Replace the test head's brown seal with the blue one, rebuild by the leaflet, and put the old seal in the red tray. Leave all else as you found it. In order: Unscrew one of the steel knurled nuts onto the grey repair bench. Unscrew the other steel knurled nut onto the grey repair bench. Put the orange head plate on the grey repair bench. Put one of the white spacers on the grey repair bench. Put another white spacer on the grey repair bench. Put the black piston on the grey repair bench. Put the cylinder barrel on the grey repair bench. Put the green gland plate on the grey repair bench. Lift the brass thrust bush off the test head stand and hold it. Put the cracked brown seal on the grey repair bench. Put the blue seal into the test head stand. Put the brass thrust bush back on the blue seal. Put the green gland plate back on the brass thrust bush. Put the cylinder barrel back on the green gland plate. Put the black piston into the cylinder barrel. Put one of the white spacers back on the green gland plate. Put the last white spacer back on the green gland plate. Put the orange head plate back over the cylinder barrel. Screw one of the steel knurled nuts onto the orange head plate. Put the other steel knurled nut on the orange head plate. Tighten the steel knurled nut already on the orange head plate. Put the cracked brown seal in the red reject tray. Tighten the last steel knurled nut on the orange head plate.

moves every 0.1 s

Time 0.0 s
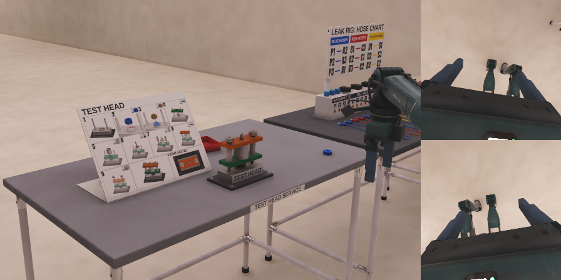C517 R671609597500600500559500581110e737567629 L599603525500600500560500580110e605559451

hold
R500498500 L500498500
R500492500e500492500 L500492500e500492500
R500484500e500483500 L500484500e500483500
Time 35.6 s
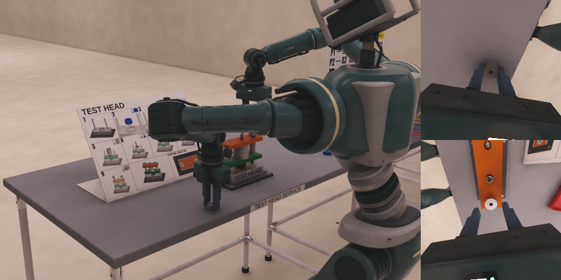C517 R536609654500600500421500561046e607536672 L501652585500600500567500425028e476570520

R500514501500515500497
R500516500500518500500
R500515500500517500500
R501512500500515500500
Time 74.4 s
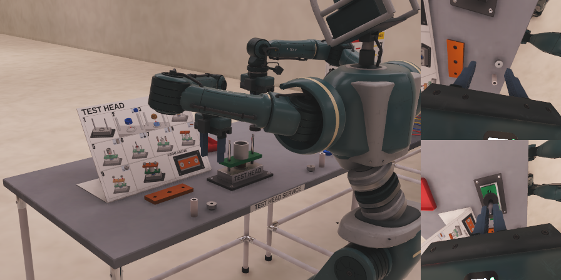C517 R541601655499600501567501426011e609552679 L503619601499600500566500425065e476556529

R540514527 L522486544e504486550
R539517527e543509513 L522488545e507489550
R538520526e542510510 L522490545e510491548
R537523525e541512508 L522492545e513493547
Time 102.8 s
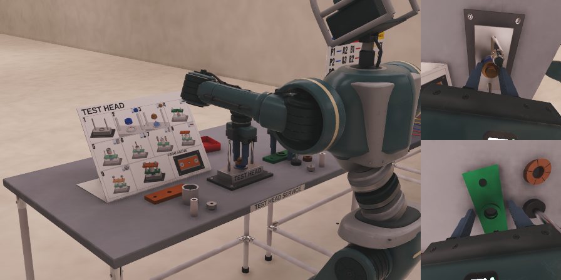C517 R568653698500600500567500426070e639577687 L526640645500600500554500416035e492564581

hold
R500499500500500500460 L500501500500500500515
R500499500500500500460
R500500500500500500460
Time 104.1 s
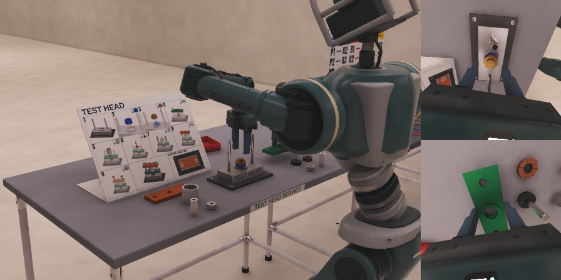C517 R567642697500600500567500426053e640573687 L526627646500600500554500416050e492559580

R486459483 L498459498500500500515e501477494
R481462477 L491469489500499500500e494483485
R478465473 L482480478
R476469469 L474490468500498500500
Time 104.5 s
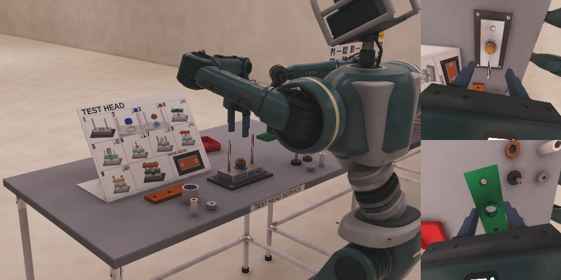C517 R559625687500600501567500426053e634565687 L522613641500600500555500416065e489551573

R475472467 L469499461500497500500
R474476466 L466506458499496500500e480502454
R473479465 L466509458499496500500e483504454
R472481465 L467512459500496500500e486508454
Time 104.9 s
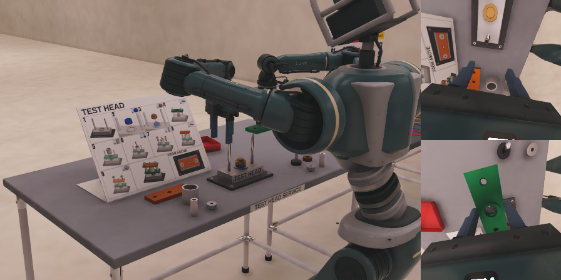C517 R548615673500600501567500426053e622560685 L508614623500600500559500420065e480552553

R472484464 L467516460500496500500e489510454
R471487463 L468519461499496500500
R471491462 L470522462499497500500
R472499463 L472529465499497500500
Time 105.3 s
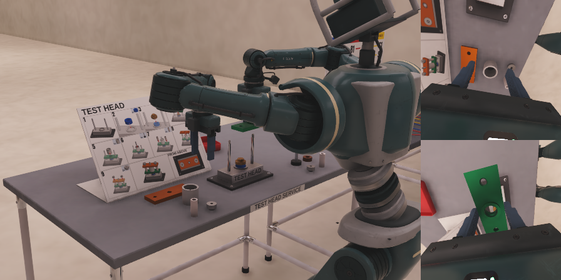C517 R537609659500600501567500426053e606557679 L495621608500600500563500423065e476558533

R474505466 L476533470500497500500
R482512476 L485531481
R490515487 L494526492500499501500e500506497
R496509496 L498515498e500501503
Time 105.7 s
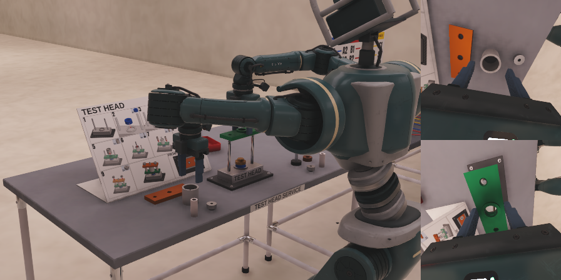C517 R526614646500600501567500426053e596559674 L486636597500600500566500425065e475563525

Le500500502
hold
R501500500
hold
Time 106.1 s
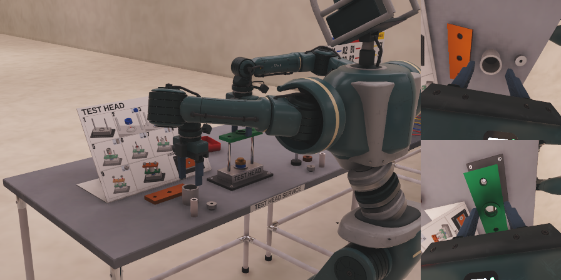C517 R526614645500600501567500426053e596559674 L486637597500600500566500425065e475563525

R501504500 L500503500
R501509500 L500507500
R500513501 L500511499
R500515501 L500512499
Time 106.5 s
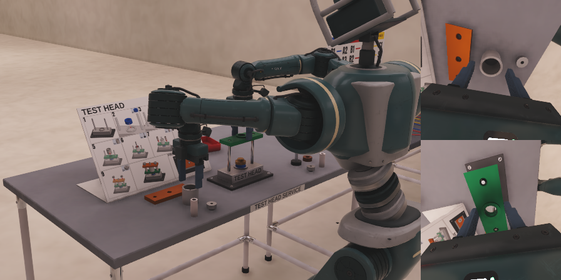C517 R526618646500600501567500426053e596561674 L486640597500600500566500425065e475565525

R501522500 L500512500
R501528500 L500511500
R501529500 L501509500
R501527500 L500507500
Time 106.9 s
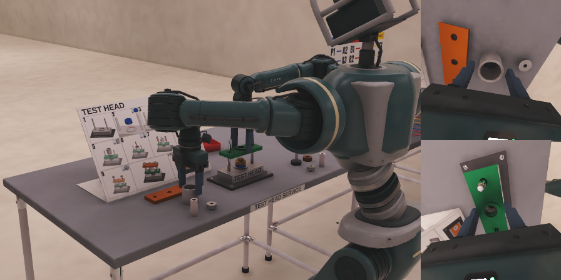C517 R526630646500600500567500426053e595567675 L486645597500600500566500425065e475566526

R501520500 L500506500
R501513500 L500506500
R501507500
hold
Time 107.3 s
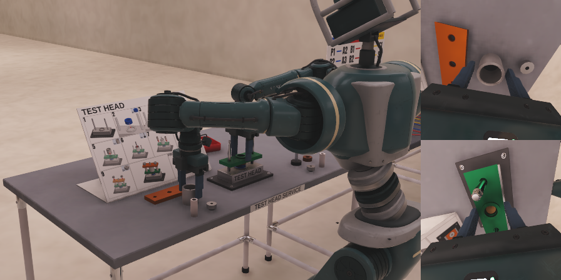C517 R526635646500600501567501426053e595570674 L486647597500600500566500425065e475567527

hold
R501503500499500500516 L500500500500500500460
L500500500500500500460
L500500500500500500460
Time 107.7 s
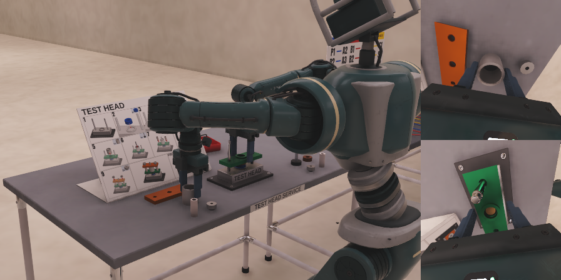C517 R527636645500600500567500426064e595571675 L486647597500600500566500425053e475567526

L500500500500500500460
L500500500500500500490
L500500500500500500490
R500496501 L500496500500500500490
R500489501 L500489500
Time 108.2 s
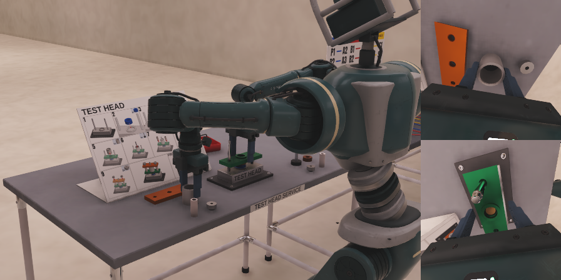C517 R527636646500600500567500426069e595570675 L486647597500600500566500425049e475567526

R500480500 L502478503
R500472499 L505468506500499500500
R500466500 L510462512499498500500
R500463500 L515461519499497500500e501480519
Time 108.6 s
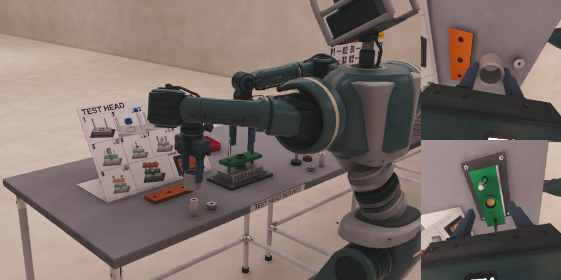C517 R527624645500600500567500426069e596565675 L488634600500600500567500426049e475563527

R504467503500500500460 L520463526500497500500
R510474508500500500460 L524466529500496499500
R520483514500500499461e521488510 L526470531500496499500
R530490521 L527474534500496500500
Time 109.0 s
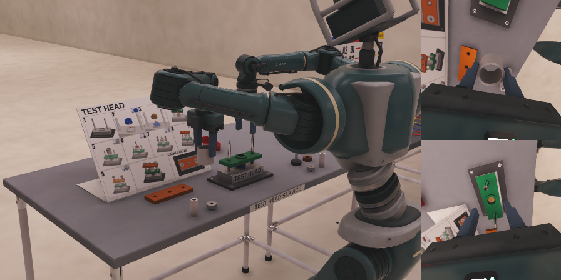C517 R531612649500600500567500426049e601558677 L498618612500600500571499430049e477555540

R537496525 L528477535500496500500
R539500526 L529479536501496500500e513485540
R539503526 L529482536501496500500e516485540
R538505526 L530484537500496500500
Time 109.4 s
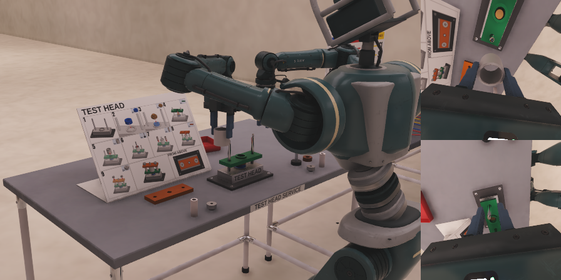C517 R548612660500600500567500426028e620558684 L511609627500600500576500435049e482549558

R538508526 L530488538500496500500
R538510526 L530494538501497500500
R537512525 L526503531501498500500
R536515525 L517515520e513504522
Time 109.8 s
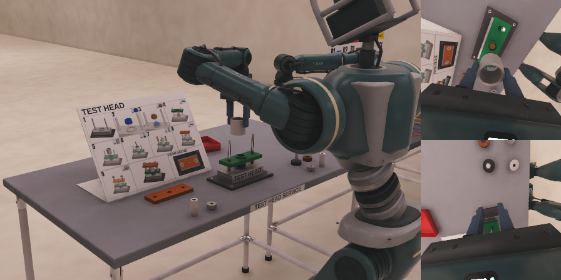C517 R565616671500600500567500426028e639562687 L524607643500600500579500438049e492548575

R534519523 L508526510
R531524521 L502535503
R522525515e523507497 L500534500
R512523508 L500527500500499500500
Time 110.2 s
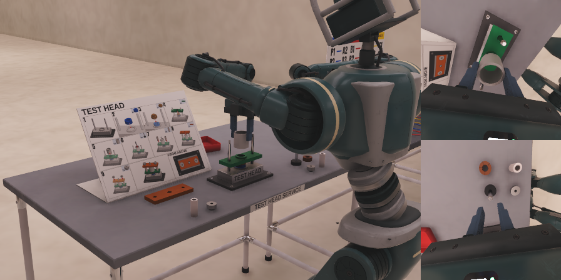C517 R578626680500600499567500426028e653567685 L526620645500600500579500439049e492554579

R504515503 L500516500
R501507500
L500501499
hold
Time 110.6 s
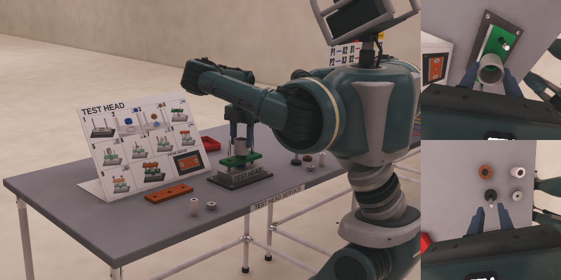C517 R579630680500600500567500426028e654568685 L527625645500600500579500439049e492556580

hold
R500507500 L499502500500505500500
R500515499 L499505500500509500500
R500519499 L499506500500513500500
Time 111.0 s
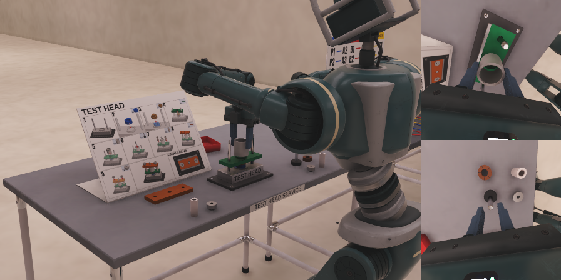C517 R579633680500600500567500426028e654569685 L526626645500600500575500434049e492557580

R499518500 L499505500500516500500e499502499
R500515500 L500505500500517500500e500501500
R500512500 L500504500500516500500e500503501
R500506500 L500503500500510500500e499502499
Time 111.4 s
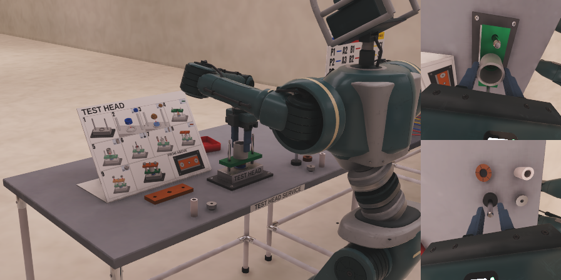C517 R579640680500600500567500426028e653572686 L526628645500600500556500417049e492558580

L500501500
R500500500
hold
R500500500501500500472 L500501500500500500516
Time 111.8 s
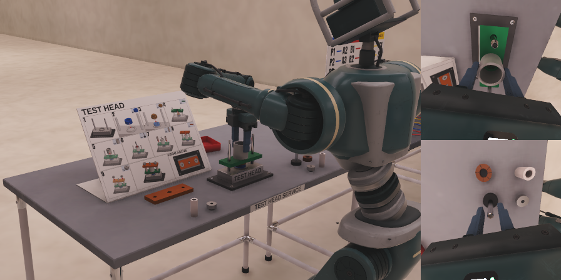C517 R579640680500600500567500426026e653572686 L526628645500600500554500416050e492558580

hold
hold
hold
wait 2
R500499500 L500499500
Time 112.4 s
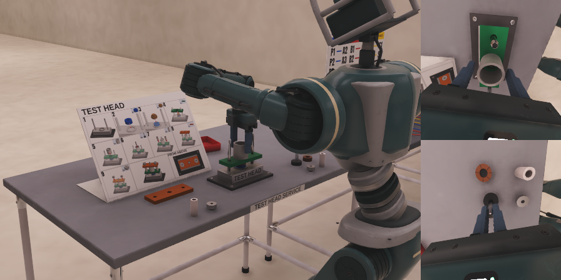C517 R579640680500600501567500426011e653572686 L526628645500600500554500416065e492558580

R500494501 L500492500
R500486500 L500484500
R498477498 L500474500
R494470496500501500500 L499468498500500500470
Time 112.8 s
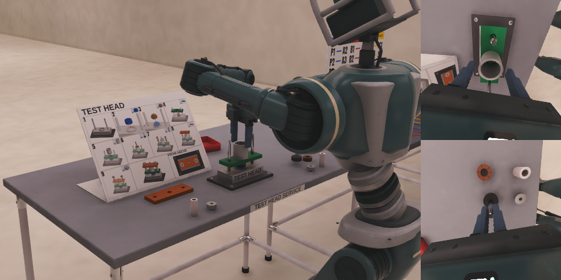C517 R579635680500600501567500426011e653570686 L526622645500600500554500416065e492555579

R487466492 L495471489500499500500
R481464487 L489480478e489487478
R476466484 L483490467500499500500e483490467
R473470482 L479497459500498500500e480496460
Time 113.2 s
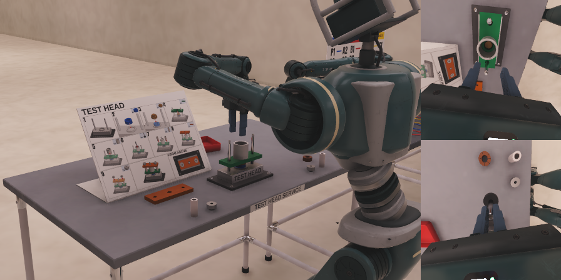C517 R571619675500600501567501426011e645564686 L522612636500600500555501416038e487550570

R470473480 L477501456499497500500e480500455
R468475479e465484497 L477503455499497499500e483501454
R468478478e464484495 L478506455499497499500
R467480477e463487493 L478508455500497500500
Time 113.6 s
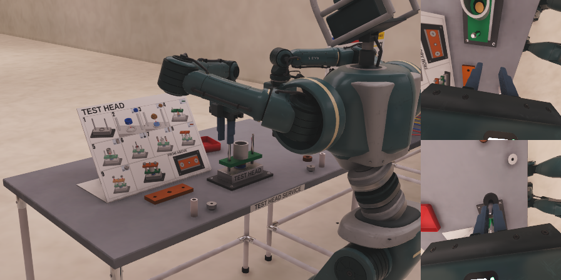C517 R558608666500600501567500425011e630557685 L511613617500600500559500419035e479551549

R466482476e462489491 L478510455500497500500
R465484476e463489489 L478511456499497500500
R465487476 L478513457499497500500
R464489476 L478515457499497500500
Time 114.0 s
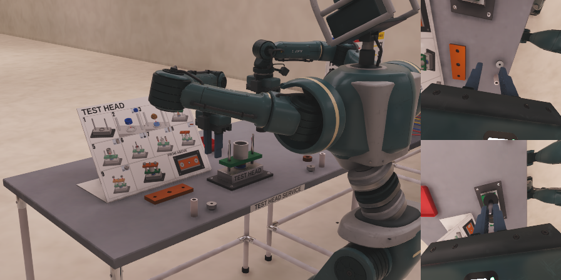C517 R542601656501600501567500425011e612553681 L501618598500600501562500422035e476556527

R464493476 L479517457
R466498477 L480520459500498501500
R475508483 L481526463500497501500
R485516490 L484530468499498500500
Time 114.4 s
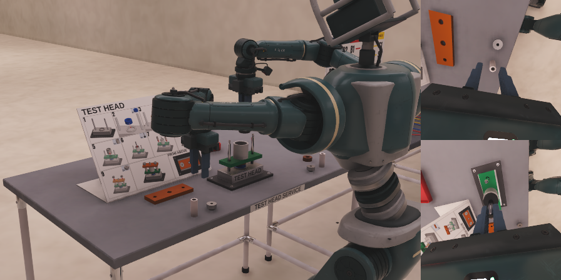C517 R529600647501600501567500426011e597552673 L493626582500600501565501424035e480564506

R493518497 L490527481
R498514499 L496522492
R501508500 L499513498
L500504499
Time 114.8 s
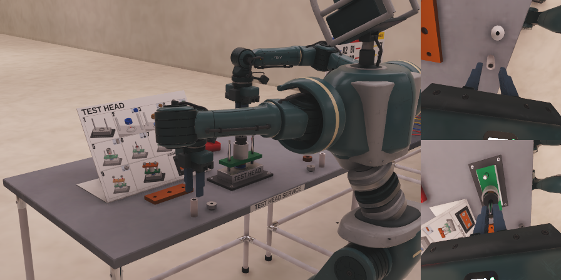C517 R526607645500600501567500425011e596555673 L489637574500600500566500425035e482568501

hold
R500500500
R500501500 L500501500
R500505500 L500504500500499500500
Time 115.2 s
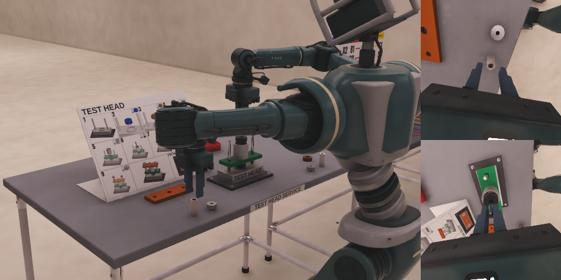C517 R526608645500600501567501425011e596555673 L489638574500600500566500425035e482568501

R500510500 L500509500
R499512501 L500513500
R499513500499499501500 L500514500
R500517500 L500512500
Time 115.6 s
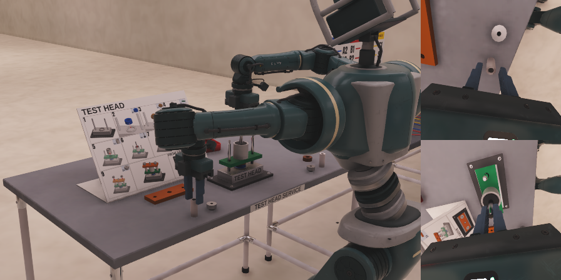C517 R526613645499600500567500426011e596558674 L489643574500600500566500425035e481569502

R501520500500500500500 L500510500
R501518500 L500509500
R500513500 L500507499
R500506500 L500504500
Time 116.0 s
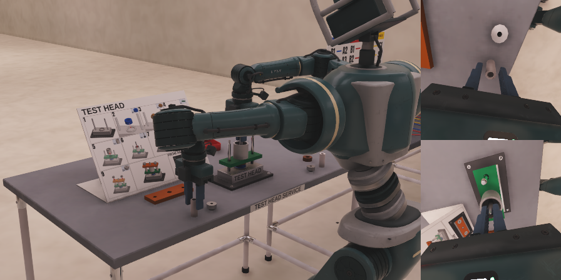C517 R526620646500600500567500426011e596562674 L489647574500600500566500425035e481570503

hold
hold
hold
R500502500500500500517 L500500500500500500465
hold
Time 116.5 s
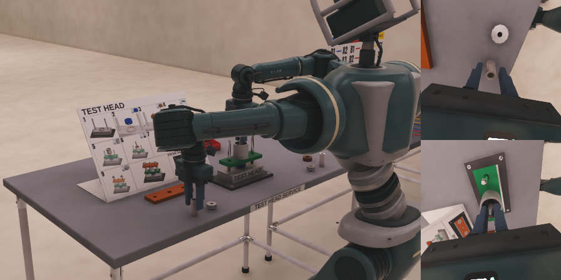C517 R526620646500600501567501426018e595562674 L489647574500600500566500425030e481570503

hold
hold
hold
hold
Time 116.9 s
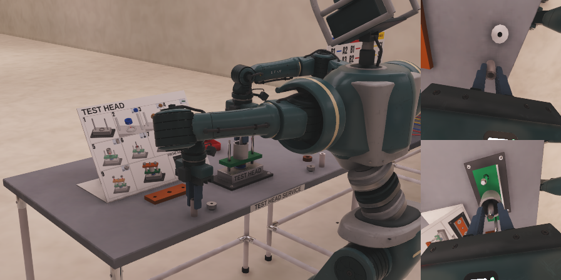C517 R526620646500600500567501426028e595562674 L489647574500600500566500425019e481570503

R500495500 L500496500
R500487500 L500490500
R502479501500500500507 L501481502e501493498
R506475502 L502472504e501490499
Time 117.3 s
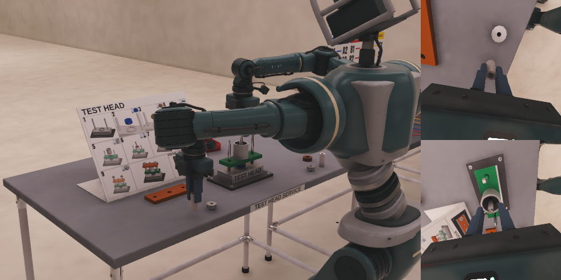C517 R527614646500600501567501426034e596559674 L489640575500600500566500425019e481569502

R518478507e518487508 L505466511500499500500
R534487514e532490516 L509464520500497500500
R545495519e544496521 L512465528500497500500
R549502520e548503520 L513469532500497500500
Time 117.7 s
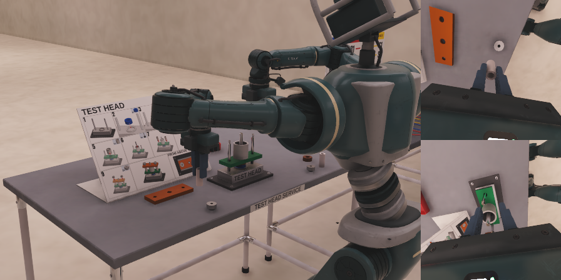C517 R543609652499600501567501426035e609556680 L494625584500600500569500428019e479562509

R549505520e551504517 L514472535500497500500
R550508520e551506513 L515475536500496500500
R550511520e552507509 L516478538500496500500
R549513520 L516480539500497500500
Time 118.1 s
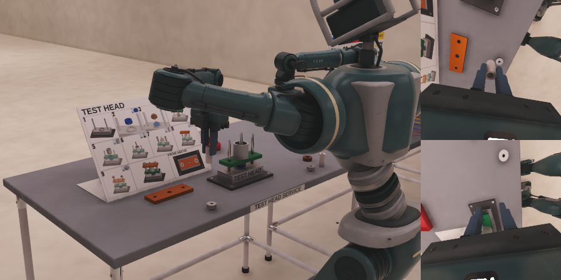C517 R565613660499600501567501426035e632558686 L501614600500600500573500432019e477554527

R548514519 L516482540501496500500
R548516519 L517484540501496500500
R547518519 L517486541500497500500
R546521518 L517488542500497500500
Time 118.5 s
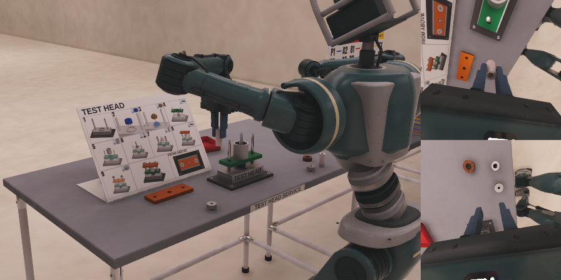C517 R586620668499600500567501426035e657564684 L508607618499600499577500436019e479548547

R543526517 L517492541501497500500
R539532516 L517495540501497500500
R529533512 L514500534
R515529506 L510507524e510500523
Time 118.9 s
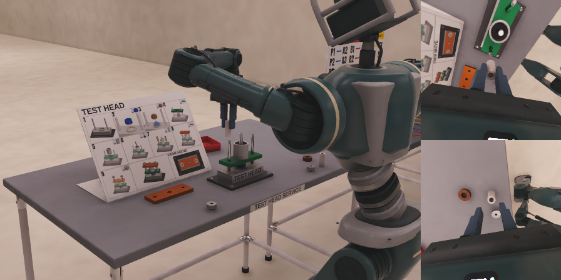C517 R600632674499600500567501426035e675570678 L515606633499600500579500438019e485547564

R505519502 L504508512501499500500
R501508501 L501504504
hold
R500500500
hold
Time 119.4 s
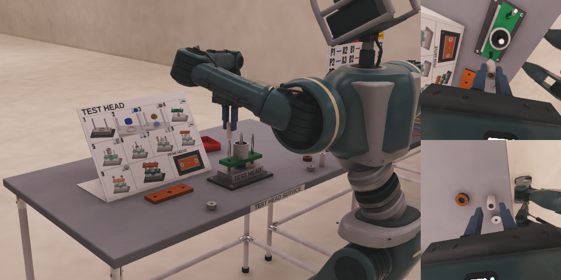C517 R601638675500600500567500426035e675571677 L516608636500600500579501439019e487547567

R500501500 L499502500500502500500
R500503500 L499506500500506500500
R500506500 L500508500500510500500
R500508500 L500508500500514500500
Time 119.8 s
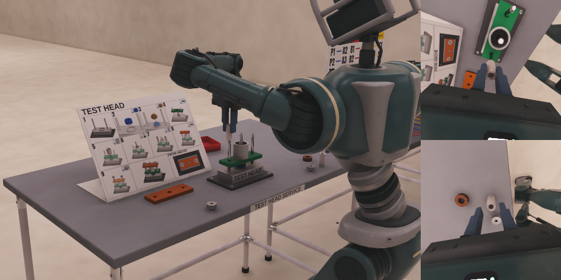C517 R601639675499600500567501426035e675572677 L516610636500600501574501432019e486549567

R501510499 L500508500500516500500
R501510499 L500509500500517500500
R500509500 L500513500500514500500
R500508500 L500520500500508500500
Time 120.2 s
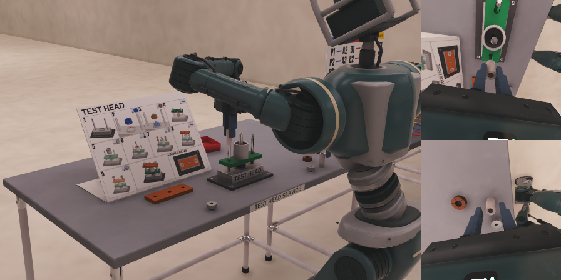C517 R601643674499600500567501426035e675573677 L516614636500600500556500417018e485552568

R500507501 L499526500e499510503
R500506501 L499527500e500509504
R500505500 L500522500
R499505500e497497502 L499516500
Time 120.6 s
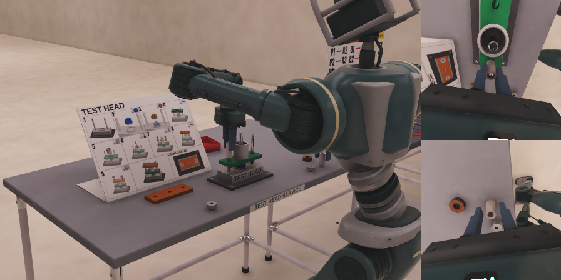C517 R601646675499600500567501426035e674574678 L516625636500600500554500416018e485557569

Re497498501 L499509500500500500500
R500501500
hold
hold
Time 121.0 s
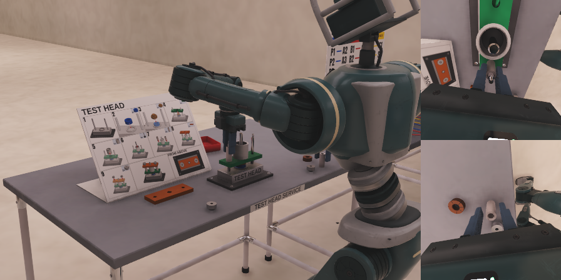C517 R601647675499600500567501426035e674573678 L516628636500600500554500416018e485558569

hold
R500500500500500499465 L499500500500500500517
hold
hold
hold
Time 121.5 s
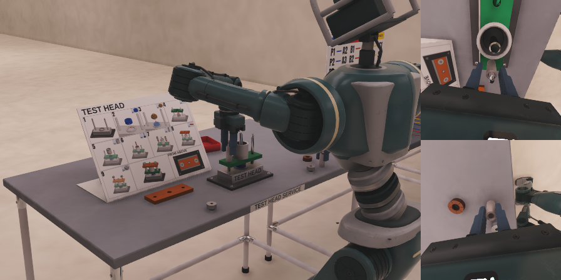C517 R601647675500600500567500426019e674573678 L516628636500600500554500416035e485558569

hold
hold
R500496500 L501496500
R500488499 L501488500
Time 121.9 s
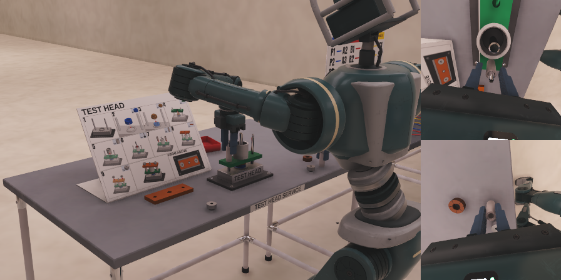C517 R601646675500600500567500426019e674573678 L516627636500600500554500416035e485558569

R497477498 L500478500
R491467498500499500500 L499470500
R483462495500498500500 L494471496500500500535
R473461492500497500500 L483480490500499500500
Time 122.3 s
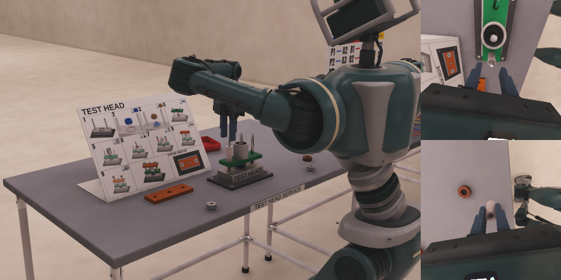C517 R597633673500600501568501427019e672570679 L515616636500600501554501416037e485553567

R466464489499497500500e464483514 L471492483499498500500e491496477
R461468487499496500500 L462502478500497500500e489500472
R458472487500496500500 L459509476500497500500
R457475486500496500500 L458513476500496500500
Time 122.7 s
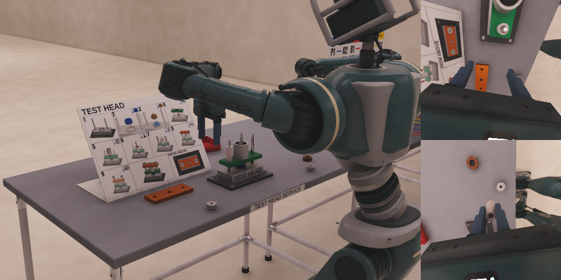C517 R578617667500600500573500431019e654563685 L497616626500600500557500418070e480554555

R455478486500496500500 L459517476500496500500
R454481486500496500500 L460520476500496500500
R453483485500496501500 L462524477499496500500e495509477
R453485485500496501500 L463527479499496501500
